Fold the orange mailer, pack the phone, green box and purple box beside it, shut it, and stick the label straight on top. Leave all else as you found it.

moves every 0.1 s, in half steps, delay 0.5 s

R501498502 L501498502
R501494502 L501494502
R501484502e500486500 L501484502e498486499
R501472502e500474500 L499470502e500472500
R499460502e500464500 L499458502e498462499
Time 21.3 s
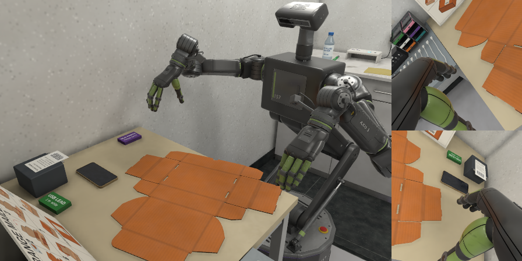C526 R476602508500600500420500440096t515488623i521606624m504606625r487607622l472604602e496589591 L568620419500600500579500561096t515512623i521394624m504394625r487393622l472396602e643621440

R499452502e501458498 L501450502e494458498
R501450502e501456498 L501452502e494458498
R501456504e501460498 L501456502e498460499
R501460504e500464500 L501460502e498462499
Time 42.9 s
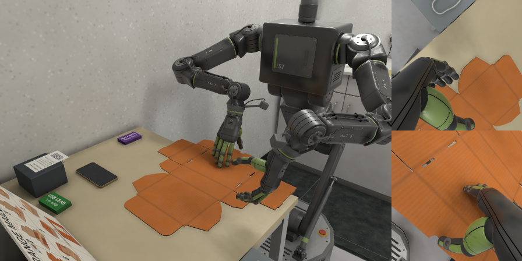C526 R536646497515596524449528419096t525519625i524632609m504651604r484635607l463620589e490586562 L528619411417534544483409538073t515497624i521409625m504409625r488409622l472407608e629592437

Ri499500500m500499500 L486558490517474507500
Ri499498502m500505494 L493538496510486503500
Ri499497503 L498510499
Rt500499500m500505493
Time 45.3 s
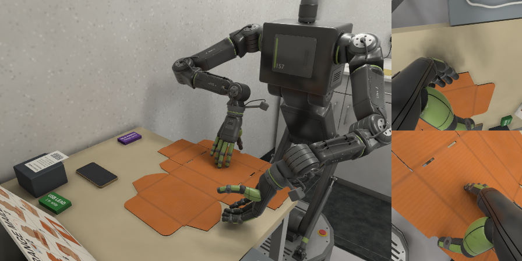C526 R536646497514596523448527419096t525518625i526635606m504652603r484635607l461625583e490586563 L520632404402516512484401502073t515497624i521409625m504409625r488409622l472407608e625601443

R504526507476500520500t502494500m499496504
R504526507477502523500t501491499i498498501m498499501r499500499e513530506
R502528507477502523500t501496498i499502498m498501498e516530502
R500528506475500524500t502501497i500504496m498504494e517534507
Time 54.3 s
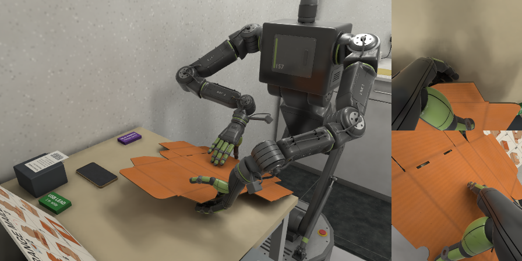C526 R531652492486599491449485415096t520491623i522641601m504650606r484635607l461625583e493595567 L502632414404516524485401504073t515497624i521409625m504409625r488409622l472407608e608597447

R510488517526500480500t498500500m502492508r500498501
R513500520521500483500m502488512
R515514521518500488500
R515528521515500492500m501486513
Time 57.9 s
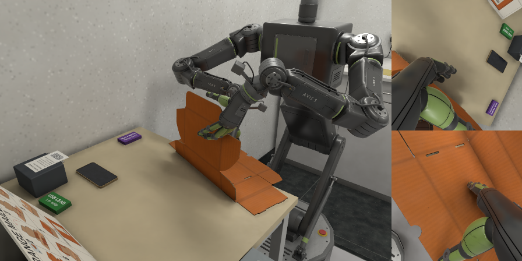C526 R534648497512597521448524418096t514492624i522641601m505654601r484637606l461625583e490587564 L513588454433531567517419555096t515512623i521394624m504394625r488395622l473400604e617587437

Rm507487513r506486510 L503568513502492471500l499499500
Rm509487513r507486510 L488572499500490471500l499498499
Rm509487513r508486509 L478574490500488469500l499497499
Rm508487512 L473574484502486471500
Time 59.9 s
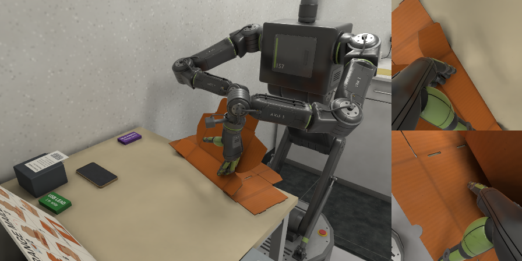C526 R534648497511597521449524417096t514492624i522641601m504654601r483636606l461625583e490587564 L516630461450563559459422548096t515512623i521394624m504394625r489402623l478407606e604591446

Rm499489511r501486510 L512532508r495477493l489489495
Rm497490510r499487509 L512534508r495476492
Rm496490510r498487509 L514538508r494474492l489489495
Rm497490510r498487509 L514538508r494473491l489490496
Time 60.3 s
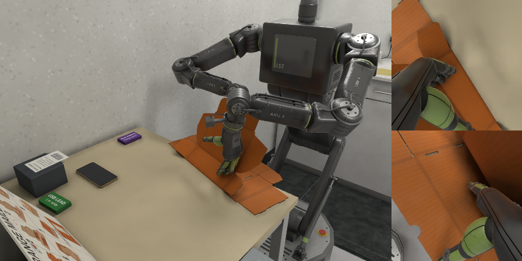C526 R534648497512597521448524418096t514492624i522641601m507654602r486636606l461625583e490587564 L515630461450563559460422549096t515512623i521394624m504394625r489401623l477406606e604591446

Rm499489511r500487509 Lr493472490
Rm501489512r502488509 Lr493471489l489490496
Rm504488512r504488509 Lr492470488
Rm507488512r506488509 L514534508r491469487l489491497
Rm509492508r508487509 L509514507506506502500r491468486
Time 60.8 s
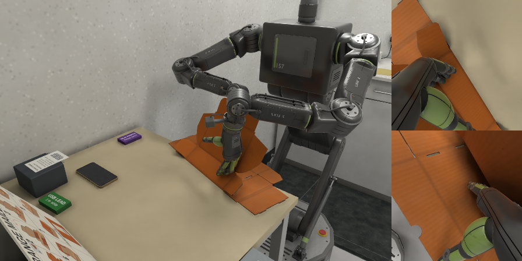C526 R534648497512597521450524417096t514492624i522641601m502654601r482636606l461625583e490587564 L515630461450563559460423549096t515512623i521394624m504394625r490401624l476406606e604591446

Rm509491509r508487509 L501490504506514502500r491467485l489492497e497488495
Rr507487509 L493472494503512503500r492468484l491495498e491478495
Rm502491509r503487509 L488460482503508503500l494498499
Rm498491508r499487509 L481460472505502497500l502501501
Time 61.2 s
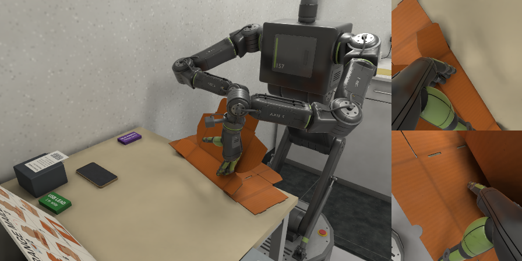C526 R534648497511597521450524417096t514492624i522641601m503654602r483636606l461625583e490587564 L515630461450563559460423549096t515512623i521394624m504394625r489401624l476405605e604591446

Rm493492508r496488508 L474466466505494491500r497500500l505501501
Rm491491508r494489507 L469472462506486487500r502510507l504498499
Rm491488510r494490506 L469478462505484483500r506522512l502498499
Rm493487511r496491506 L473478447489502487500r506521510l503498498
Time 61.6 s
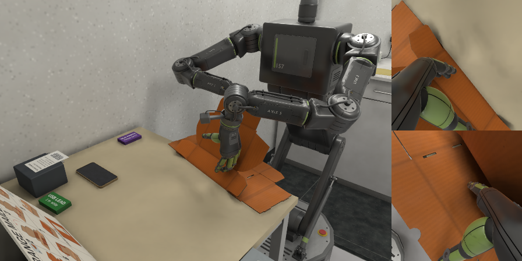C526 R534647497512597521449524417096t514492624i522641601m509653603r488635607l461625583e490587565 L514625461456563564464422551096t515512623i521394624m504394625r485374613l465398603e600586446

Rm497486512r499493505 L481478426470528496500r504515506l504499499e446424537
Rm501487512r503494505 L489478420463540498500l502499500e455426543
R501526517m505488511r506496504e503502497 L495480422461540497500r501503501e451442555
R502512515m508488511r509497504 L500484432461542497500
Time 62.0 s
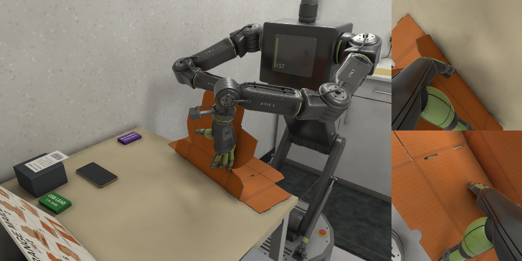C526 R535647497511597521450524416096t514492624i522641601m501652603r482634608l461625583e490587564 L507618452458564564453424545096t515512623i521394624m504394625r483378615l469396603e589576451

R504494514m508488511r509497503 L504490441462544496500
R507480512 L508496448462542496500
R507470510m501488511r502501499 L511496453462542496500
R500466515507498496500m495494506r496502497 L516498457464542496500
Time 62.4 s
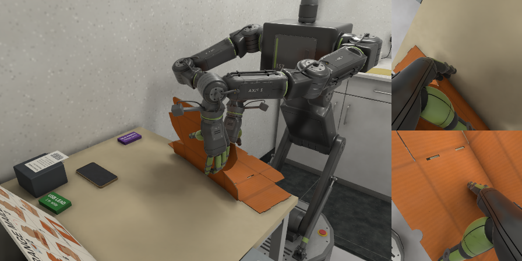C526 R535647497511597521451524416096t514492624i522641601m503652603r483634607l461625583e490587564 L505615436475579556466439571096t515512623i521394624m504394625r487392621l473395602e577561462

R491466525502494499500m494504497r494502497 L517498463466544497500
R488466530500492500500m496509492r495501498 L519500468466544501500
R487468532500492500500m499508492 L524504473470546504500
R488468530500494500500m500505495 L529506479475546508500
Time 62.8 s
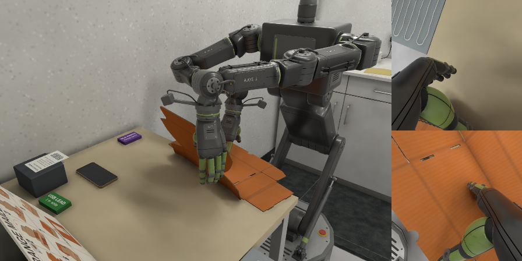C526 R535644499515595526451530418096t514492624i523641601m509643611r491632610l461625583e489584564 L505614425491592539488460591096t515512623i521394624m504394625r487393622l473397603e579559459

R490470528500494500500r499501500 L531506484476548510500
R495480519 L534504489476548512500
R500492506500498500500 L538504496477548514500
R502498501 L550506516477546516500
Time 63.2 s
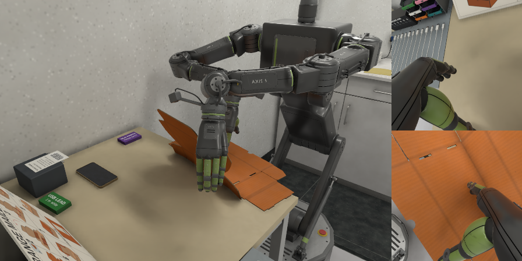C526 R533636504515595527455531416096t514492624i522641601m504646609r485634607l461625583e486579571 L509615415501599514521486597096t515512623i521394624m504394625r487393622l473397603e592561446

L563508534476544520500
L578508557477540525500
R502498501 L584506571478536525500
L556502553487524517500
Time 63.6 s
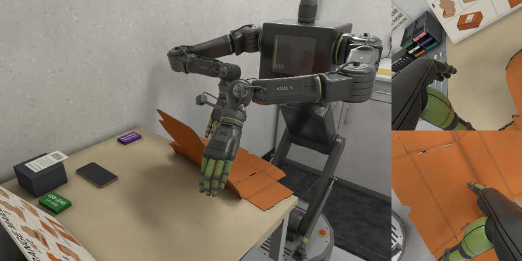C526 R531631509514595527458531415096t514492624i522641601m504649606r484635607l461625583e485576576 L516616411495600495555507583096t515512623i521394624m504394625r487393622l473397603e611563434

L519500522
L499500504
hold
hold
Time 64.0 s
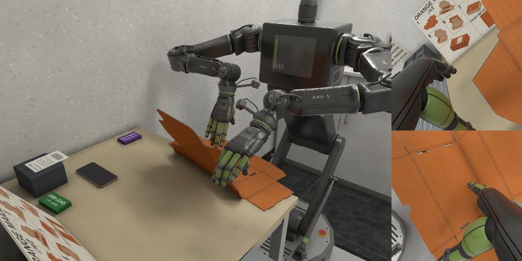C526 R531631509514595528458531414096t514492624i522641601m504649606r484635607l461625583e485576576 L530617419475595480575532559096t515512623i521394624m504394625r487393622l473397603e638569428

hold
R503498503
hold
L502498501
